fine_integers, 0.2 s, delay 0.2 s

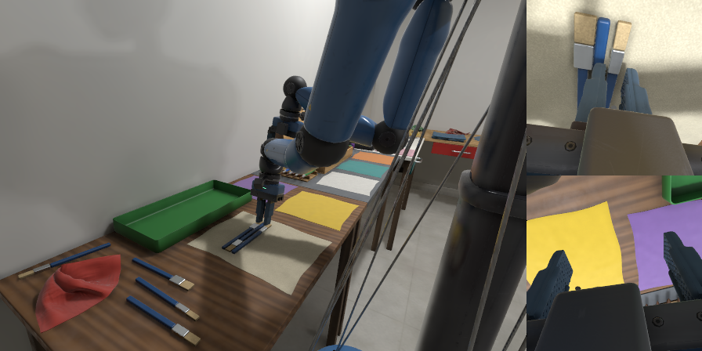R 441 -196 223, 14 1 -99, 99 0 14, 94. L 410 -45 43, 0 17 -98, -100 0 0, 19. Base. Camera -2 626 456, 50 -80 -32, -84 -54 4
44072,-19610,22273,21460,21550,1586,9400,40964,-4507,4257,-21302,21303,1862,1856,0,0,0

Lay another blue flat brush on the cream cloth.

44067,-19595,22283,21459,21549,1586,9400,40714,-2672,5954,-22710,20055,1566,2256,-5,8,1
